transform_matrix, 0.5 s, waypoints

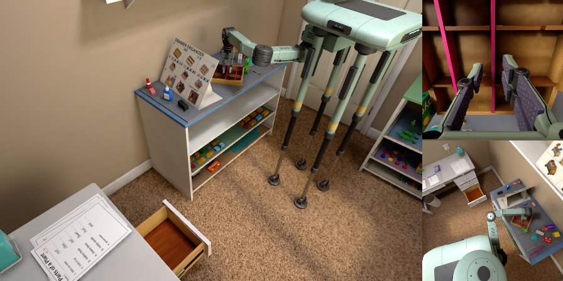R 613 301 811, 0 0 -100, 70 72 0, 29. Base. Camera -666 1313 1695, 60 -41 -69, -56 -83 1
matrix: -0.717 0.698 -0.001 0.613 0.698 0.717 0.003 0.301 0.002 0.001 -1.000 0.811; gripper: 0.029
base: 0.000 0.000 0.000

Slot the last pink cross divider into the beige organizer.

matrix: -0.310 0.951 0.005 0.634 0.951 0.310 0.004 0.214 0.002 0.006 -1.000 0.843
